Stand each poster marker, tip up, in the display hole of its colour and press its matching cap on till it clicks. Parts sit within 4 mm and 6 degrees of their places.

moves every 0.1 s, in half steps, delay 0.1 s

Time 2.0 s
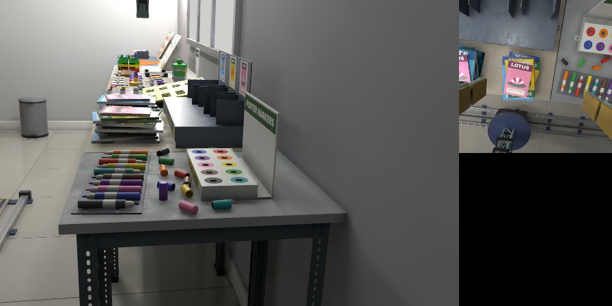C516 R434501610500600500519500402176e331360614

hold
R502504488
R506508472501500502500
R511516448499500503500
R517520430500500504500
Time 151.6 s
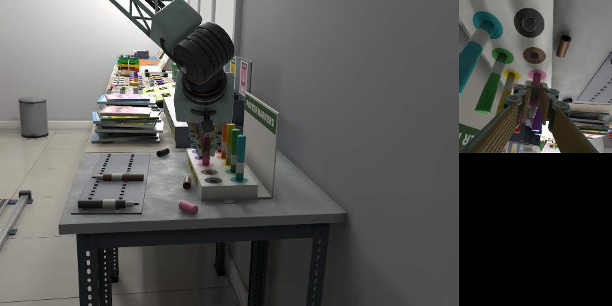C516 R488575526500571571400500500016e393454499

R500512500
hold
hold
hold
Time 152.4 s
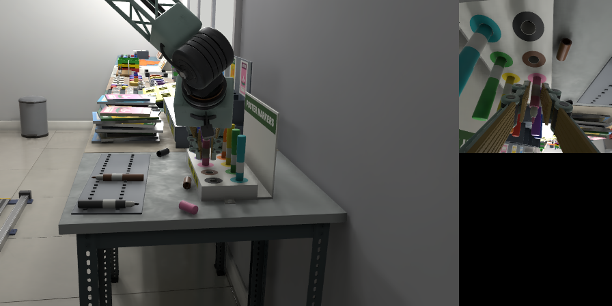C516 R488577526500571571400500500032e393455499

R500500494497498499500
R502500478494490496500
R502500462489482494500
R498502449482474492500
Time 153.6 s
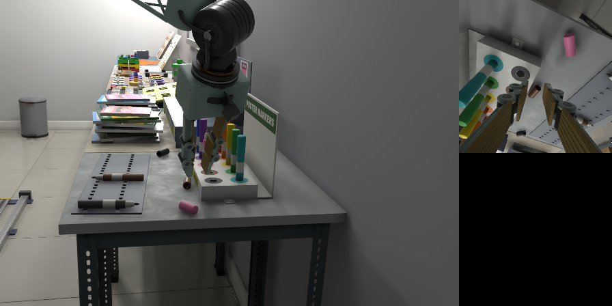C516 R485577493485590540413508450032e393459497

R494514433475466491500
R494516440475466493500
R498516449477470492500
R500516463481476495500
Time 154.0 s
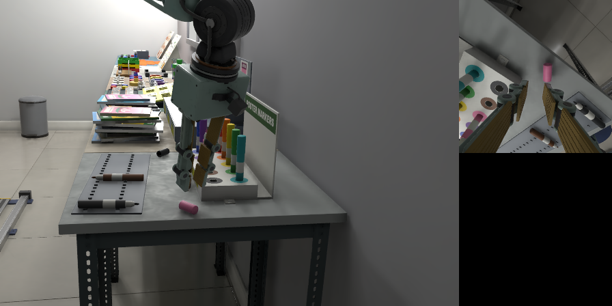C516 R483580479483596523428504431032e393457498

R501512476485484495500
R502508490
hold
hold
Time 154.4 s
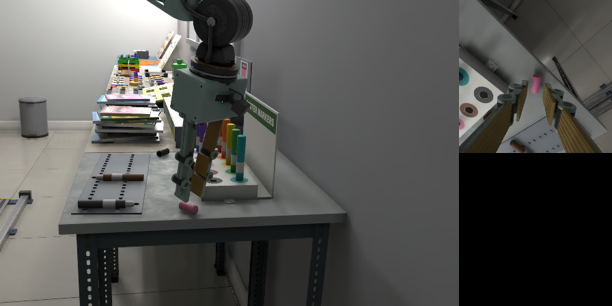C516 R483583475484598514435500424032e394455499

hold
hold
R499514498
R497530499
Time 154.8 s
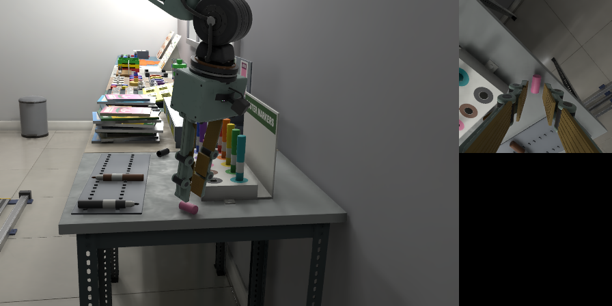C516 R484583475484598514435500424032e394455499

R500538500500498500500
R500530500
R502518499
R500510500
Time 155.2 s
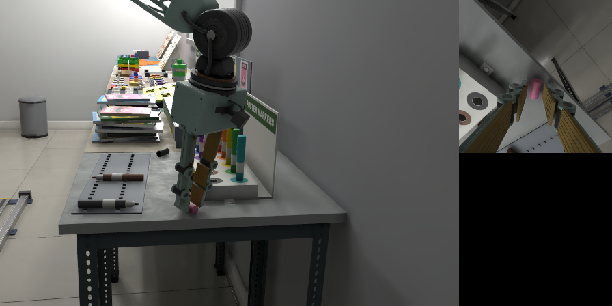C516 R483589475484598514435500424032e394460499

R500504500
R500500500500500500468
hold
hold
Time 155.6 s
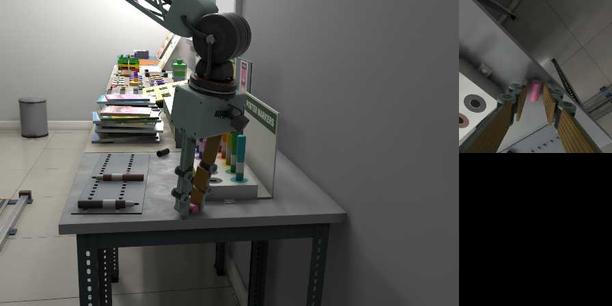C516 R483590475484598514435500424031e395461499

hold
hold
hold
R500496500499500498500
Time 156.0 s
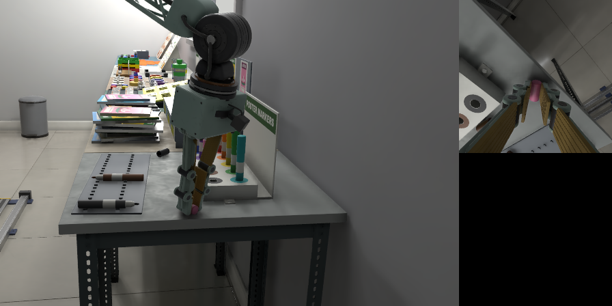C516 R483590475484598514435500424018e395461499

R500482504497498493500
R499462509494496485500
R500448515491494478500
R499442520488492477500
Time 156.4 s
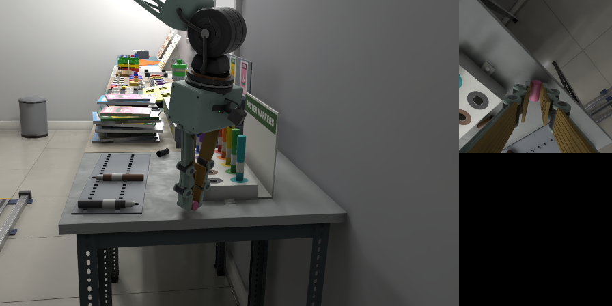C516 R483586476491599511437503422018e391443501

R501444528487492473500
R503444533485490469500
R503448538484488467500
R504452542486488467500
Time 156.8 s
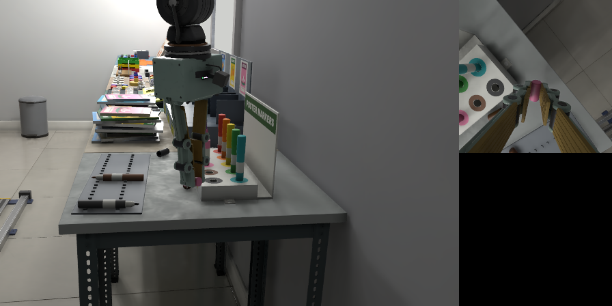C516 R484574482512599501444508418018e383416510

R505458548486488467500
R504460550486490467500
R504462550485490465500
R504466552485488465500
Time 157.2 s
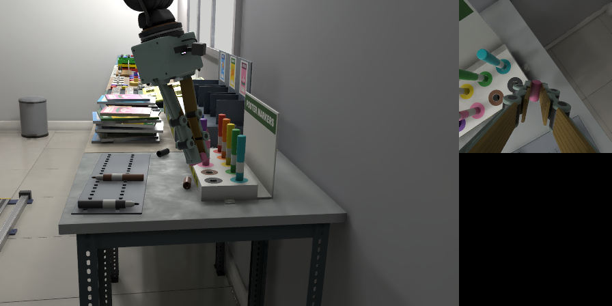C516 R484566492536593493453511413018e376398519

R502470553485488465500
R503474555484488467500
R504476557485488465500
R504478557485488465500
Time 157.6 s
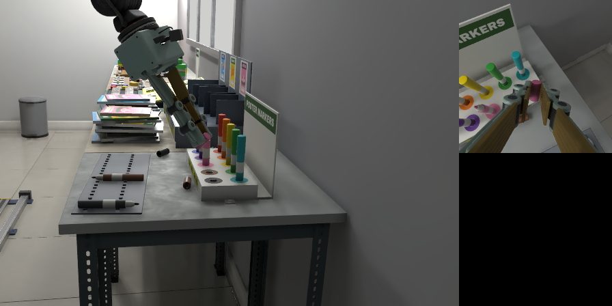C516 R485559503559580487464512408018e373392527

R501482556485488465500
R501484556485488463500
R502490553485488463500
R502494551485488463500
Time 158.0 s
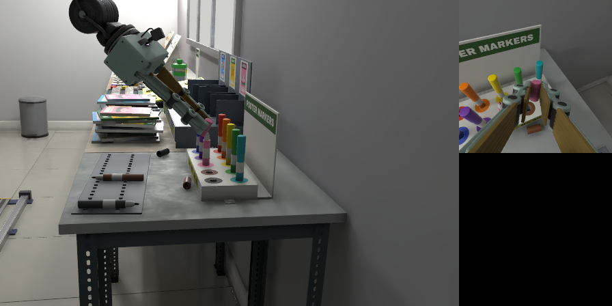C516 R485555515578561485474509404018e376395534

R501498549487488462500
R501500545487488462500
R500506541487490464500
R498512538488490466500
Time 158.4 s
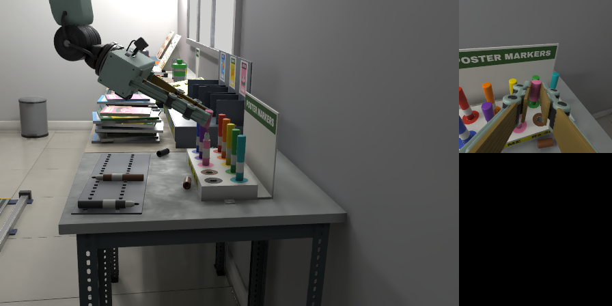C516 R484554525591539486484504401018e384407539

R496514532490492472500
R497516523493494479500
R498512516496496486500
R500508506
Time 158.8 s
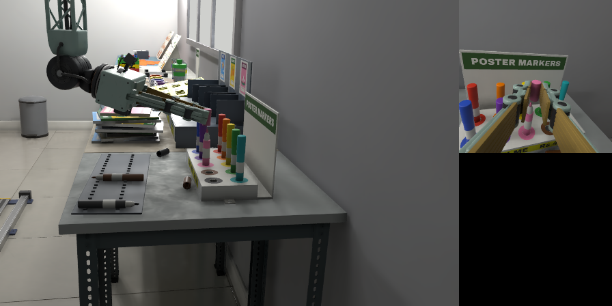C516 R483557531597523489488500401018e391421541

hold
hold
hold
hold
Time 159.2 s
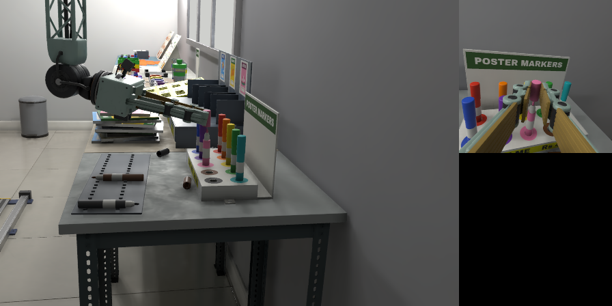C516 R483557531597521489489500401018e392422541

R500508500
R500518500
R502526499
R502528499
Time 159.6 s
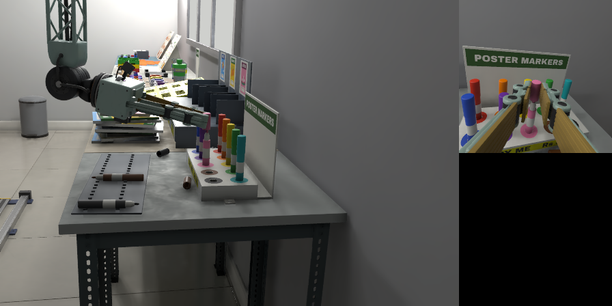C516 R483560531597521489489500401018e393425541

R500528500
R498526501
R498522501
R500518500
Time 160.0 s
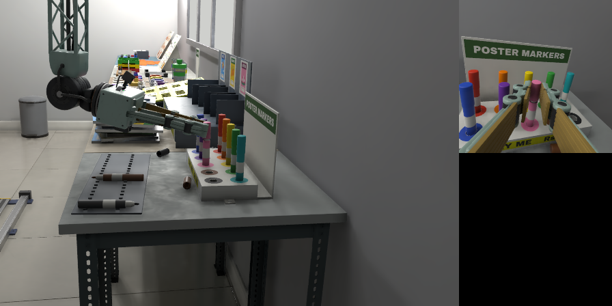C516 R483566531597521489489500401018e395430541

R500512500
R500514500
hold
hold
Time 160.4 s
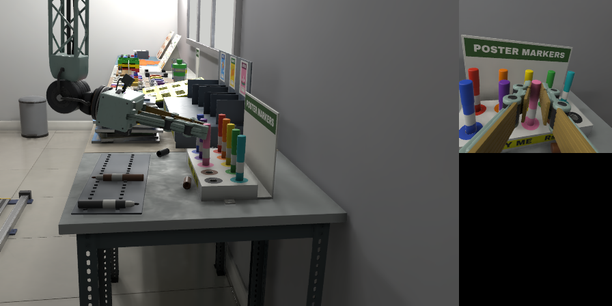C516 R483566531598519489489500401018e396432541

R500508500500500504510
R500504500500500504513
R500502500
hold
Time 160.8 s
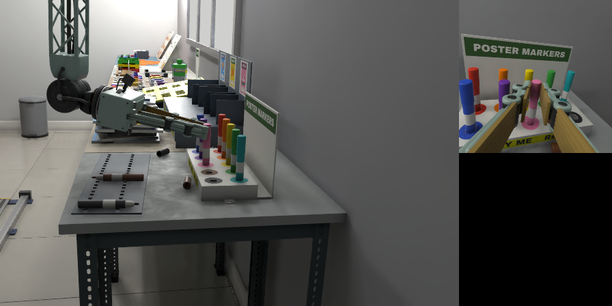C516 R483566531597521489489500401031e395431541

hold
R496500500
R481502501500498506500
R461506501500494511500
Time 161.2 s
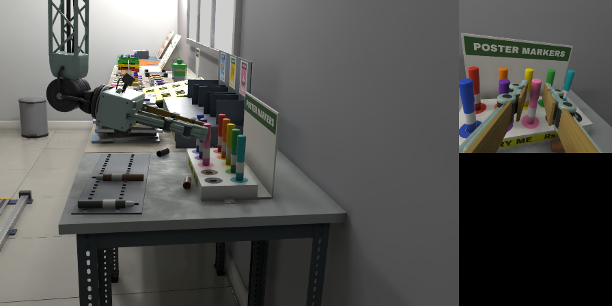C516 R482566531597522490490500401032e395429540

R441512494501492517500
R429520486501490523500
R419522477501488528500
R411526472501488530500
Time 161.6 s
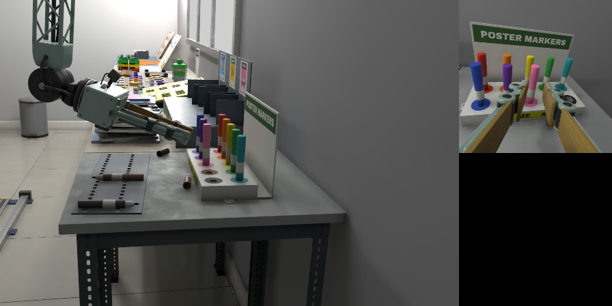C516 R468570529593536495496499400032e391421533

R408530467500488530500
R406532465500488532500
R409532464500488532500
R412530465500488532500
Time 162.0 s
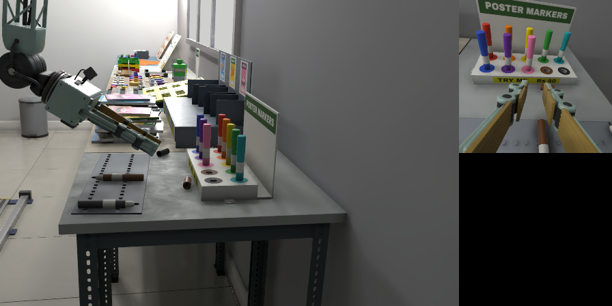C516 R448576522584554502503498400032e384412519

R423526467501488530500
R434522471503490527500
R451518477501492523500
R466512486499494518500
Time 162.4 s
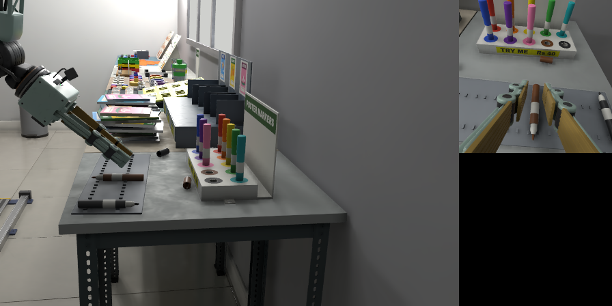C516 R435581517574567507510500401032e377406509

R484506492
hold
R500500500502500504500
hold
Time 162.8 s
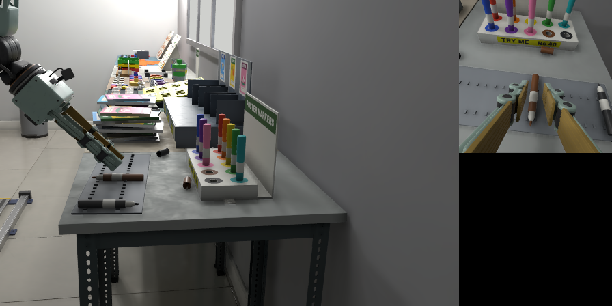C516 R433581515571570508511500401032e376404508

hold
R500516500
R500530500
R500536500500498500500
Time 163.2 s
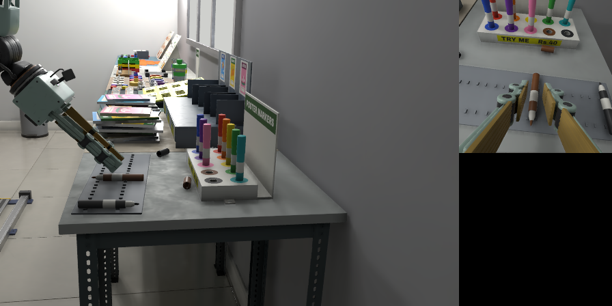C516 R433584515570571508512500401032e377406507

R500528500
R500518500
R500510500
R498504501
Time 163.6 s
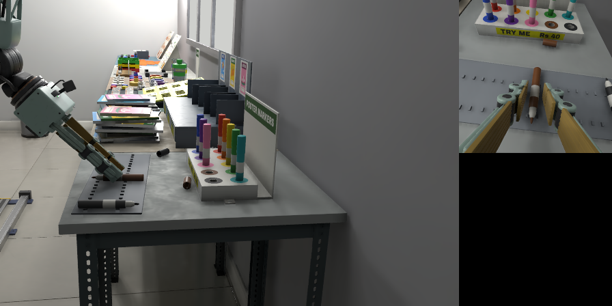C516 R433589516570571509512500401032e379411506

hold
hold
R500500500500500500468
hold
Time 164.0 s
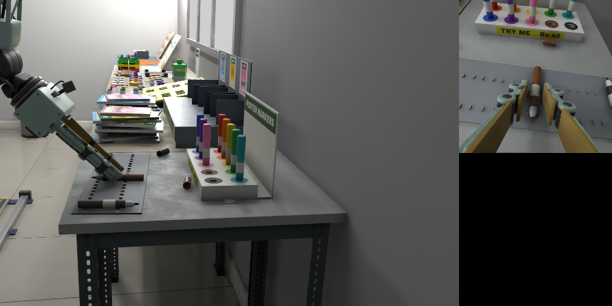C516 R433589516570571509512500401032e379411506

hold
hold
hold
hold
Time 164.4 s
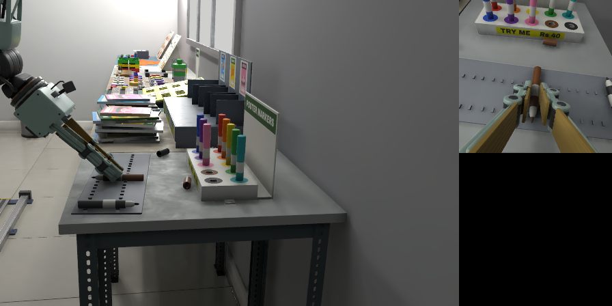C516 R433589516570571509512500401016e379411506

R501488502501504502500
R503470503503512507500
R508452508506522515500
R514438514508528520500
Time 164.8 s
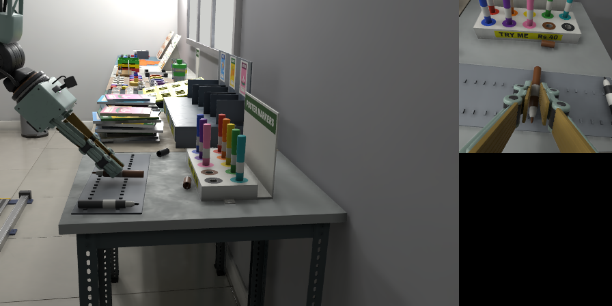C516 R433584516568573506505504400016e377403511

R520436522510532524500
R526440526511534526500
R532450530509532527500
R537458532510532524500
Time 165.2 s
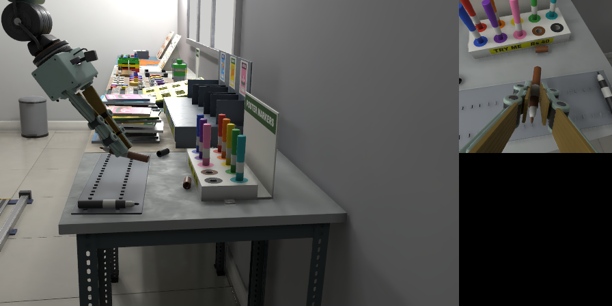C516 R438572521555584498481511402016e368386527

R538464530509530522500
R537474521508526520500
R537480515509524518500
R541480515513524516500
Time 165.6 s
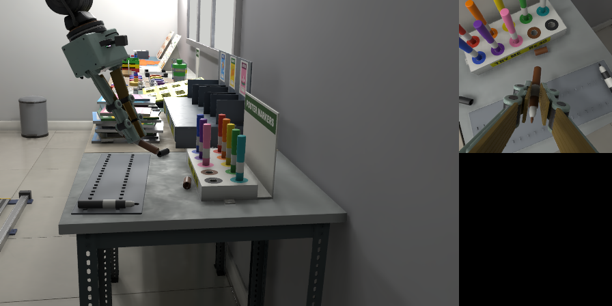C516 R446566526540591495460512409016e365380536

R545480514516526517500
R549482508519526520500
R551488507523524519500
R549492499527524517500
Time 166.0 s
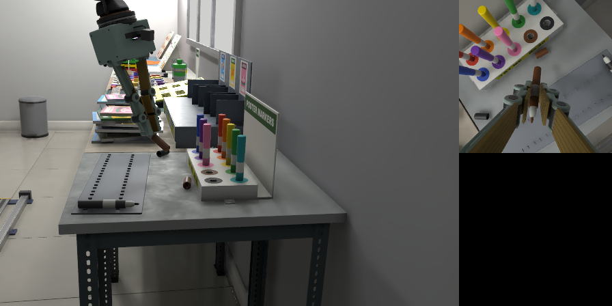C516 R456563528525597500441516421016e368383536

R546494492528524516500
R547496487528524516500
R546500481528524516500
R545502477528524515500
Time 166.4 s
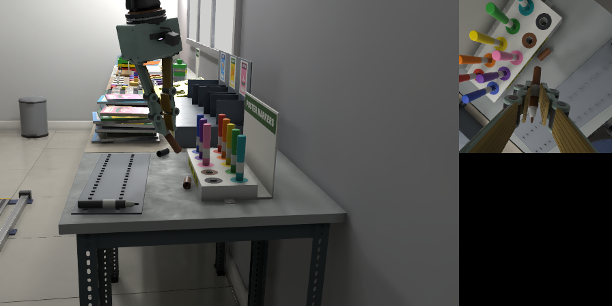C516 R465561525513598515425520436016e374393528

R544504475528524515500
R544508475528524515500
R543510473528524516500
R541512474530524516500
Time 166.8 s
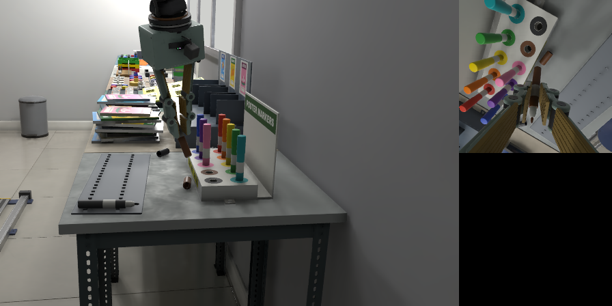C516 R474562521504595531413519454016e381408517

R539512475530524516500
R540512477530526514500
R538514476528526515500
R535514479528526516500
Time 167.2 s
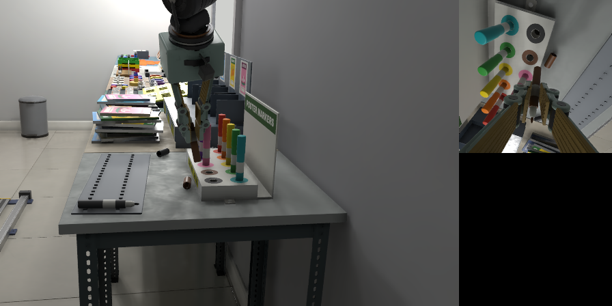C516 R482564516499587548405514473016e387428506

R533516480530526516500
R529518481530526516500
R525518483530526514500
R522516486524522512500
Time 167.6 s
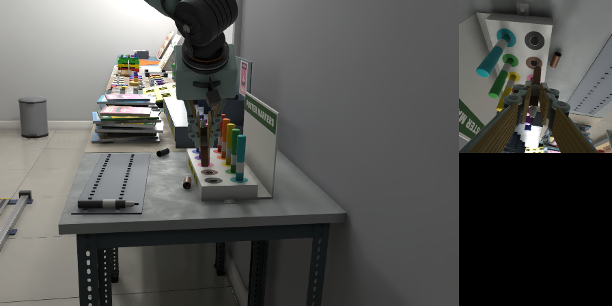C516 R489566512498577564400504492016e391449496

R518514491518516508500
R510510494510510504500
hold
hold
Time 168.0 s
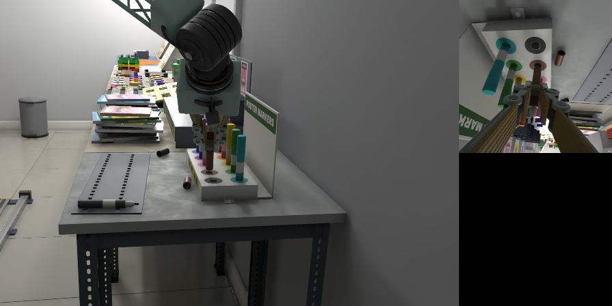C516 R491568511500571571400500500016e391459491

hold
hold
hold
R500502500
R501504502
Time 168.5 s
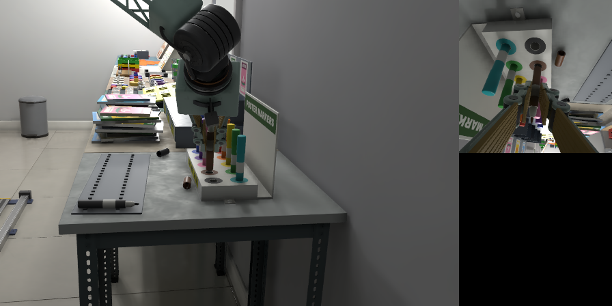C516 R491568511500571570400500500016e391458491

R501506502
R501508502
R500512500
R500514500
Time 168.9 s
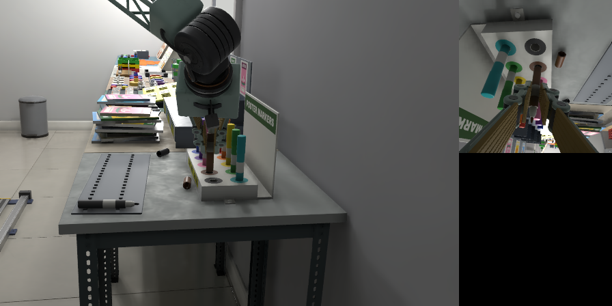C516 R491570511500571570400500500016e392460492

R500514500
R500512500
R500512500
R500510500
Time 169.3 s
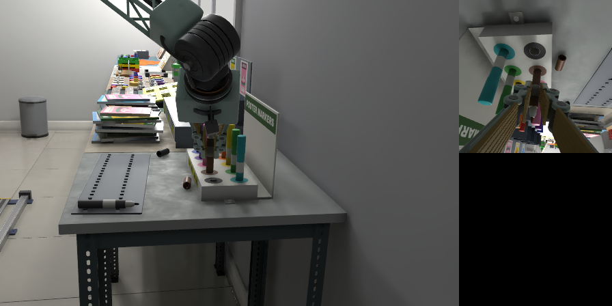C516 R491572511500571571400500500016e392462491

R500510500
R500512500
R500512500
R500512500
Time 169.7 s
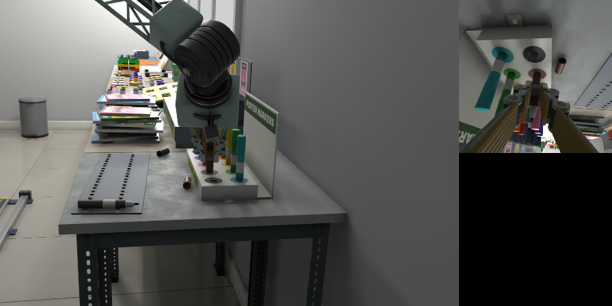C516 R491575511500571571400500500016e392463491

R500512500
R500514500
R500510500
hold
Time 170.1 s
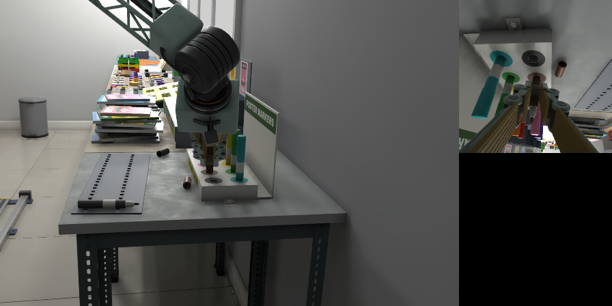C516 R491577511500571571400500500016e392466491

R500500500500500500500
hold
R500500500500500500515
hold
hold
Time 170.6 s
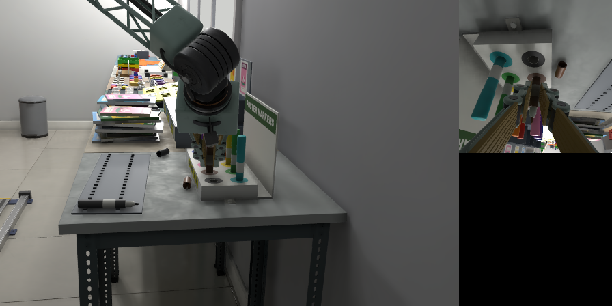C516 R491577511500571571400500500018e392465491

hold
hold
R501500493494500500500
R501500482485500500500
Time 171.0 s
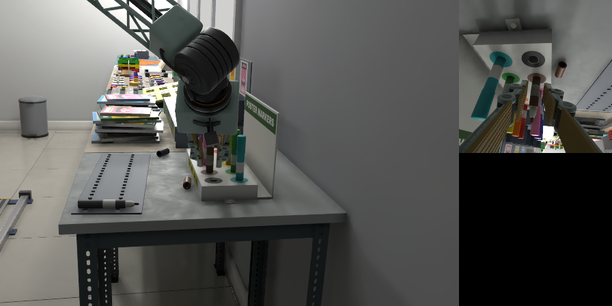C516 R491577510500572570400500500032e392465491

R497500477477500501500
R495500476470500500500
R490498480463500500500
R482496483457498501500
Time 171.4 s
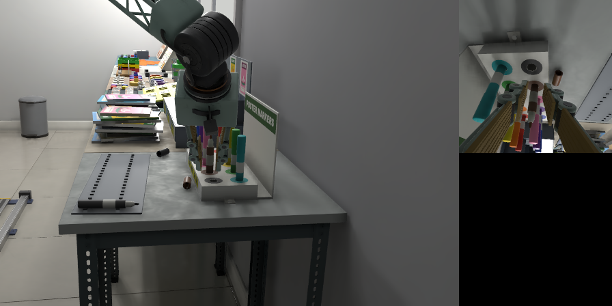C516 R490577506501583556400500501032e392452496

R476498490455498501500
R473498498453496502500
R471500503454496504500
R472502510456494503500
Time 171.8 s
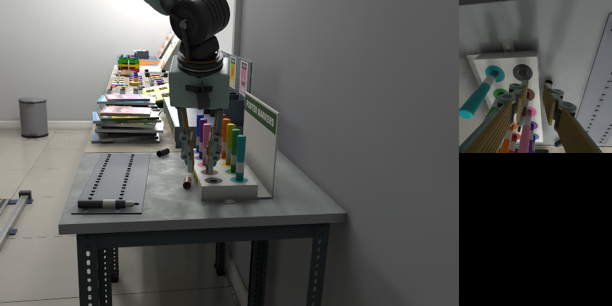C516 R485578505500595530400500499032e390433508

R475506513460494502500
R477504518463494500500
R483506522470496500500
R488508522477496501500
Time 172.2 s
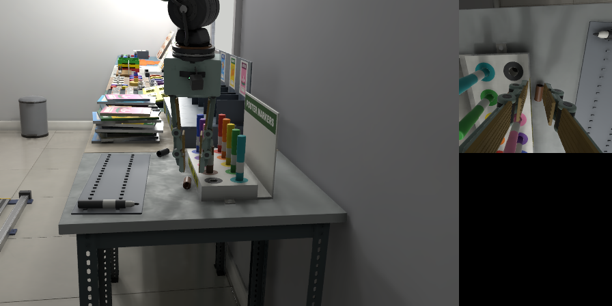C516 R480579508500600507400500496032e389422521

R493506516486498502500
hold
hold
R500502500
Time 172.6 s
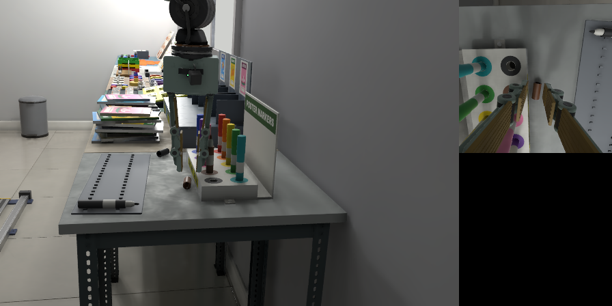C516 R479580510500600500400500495032e389421526

R500502500500500500500
hold
R500500500497500499500
R498498501489500500500
